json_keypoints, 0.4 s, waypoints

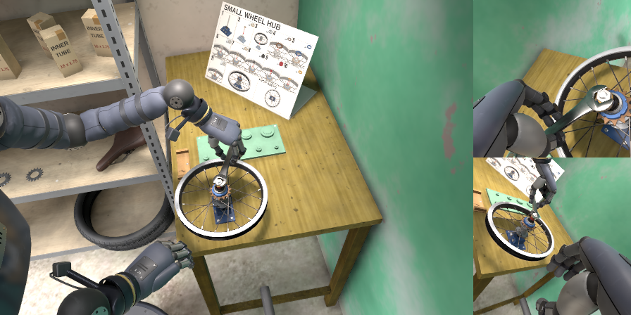R 343 31 192, 18 19 -97, 69 68 26, 40, tips 15 20 124, 21 75 125, 4 74 126, -12 75 122, -27 77 109. L 513 334 141, 4 2 -100, -89 45 -3, 12, tips 15 -33 125, 24 -60 126, 7 -60 126, -10 -43 56, -22 -42 51. Base. Camera 475 -289 897, 6 63 -77, 98 -17 -6
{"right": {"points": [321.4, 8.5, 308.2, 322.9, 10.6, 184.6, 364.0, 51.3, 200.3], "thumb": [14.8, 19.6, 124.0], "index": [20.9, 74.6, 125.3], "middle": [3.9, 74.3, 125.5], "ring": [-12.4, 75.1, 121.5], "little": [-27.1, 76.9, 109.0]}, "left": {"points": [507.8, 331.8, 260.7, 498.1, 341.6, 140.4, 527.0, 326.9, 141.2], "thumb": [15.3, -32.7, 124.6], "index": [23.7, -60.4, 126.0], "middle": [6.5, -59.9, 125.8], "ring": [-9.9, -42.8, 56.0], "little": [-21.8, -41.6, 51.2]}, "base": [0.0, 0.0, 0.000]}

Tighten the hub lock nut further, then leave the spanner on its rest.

{"right": {"points": [322.0, 9.0, 308.1, 323.3, 10.8, 184.4, 364.6, 51.8, 200.1], "thumb": [14.9, 18.7, 124.3], "index": [20.9, 74.8, 125.2], "middle": [4.0, 74.0, 125.2], "ring": [-12.3, 74.4, 121.5], "little": [-27.1, 77.1, 109.0]}, "left": {"points": [508.4, 335.2, 261.1, 504.1, 342.1, 140.9, 521.9, 333.1, 141.5], "thumb": [13.1, -45.1, 121.0], "index": [22.5, -53.1, 123.9], "middle": [6.2, -55.9, 123.9], "ring": [-10.0, -42.9, 55.6], "little": [-21.0, -40.8, 52.0]}, "base": [0.1, 0.0, 0.000]}
